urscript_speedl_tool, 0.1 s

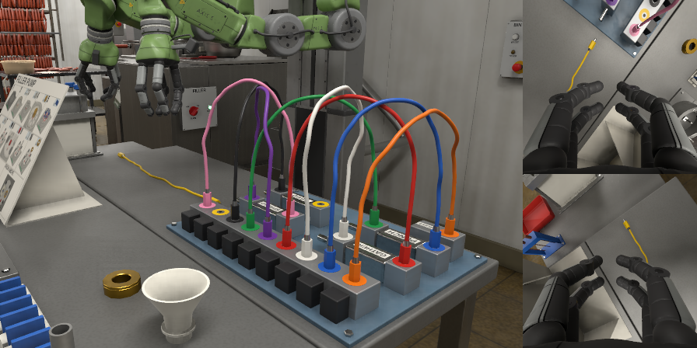R -432 135 1210, -24 91 35, 97 20 16, 18, tips 18 -17 147, 18 17 147, -18 17 147, -18 -17 147. L -207 141 944, 6 99 -16, -30 -14 -95, 18, tips 18 17 147, 18 -17 147, -18 -17 146, -18 17 146. Base. Camera 355, 0 29 96, 100 0 0

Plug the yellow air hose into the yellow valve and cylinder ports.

speedl(in_tool([0.070, 0.057, 0.147, 0.24, 0.82, -0.54]), a=5) # right
rq_move(218) # right
set_thumb([0.000, 0.000, 0.000]) # right
set_index([0.000, 0.000, 0.000]) # right
set_middle([0.000, 0.000, 0.000]) # right
set_ring([0.000, 0.000, 0.000]) # right
speedl(in_tool([0.075, -0.052, 0.108, -0.15, 0.50, 0.65]), a=5) # left
rq_move(219) # left
set_thumb([0.000, 0.000, 0.000]) # left
set_index([0.000, 0.000, 0.000]) # left
set_middle([0.000, 0.000, 0.000]) # left
set_ring([0.000, 0.000, 0.000]) # left
set_base([0.000, 0.000, 0.00])
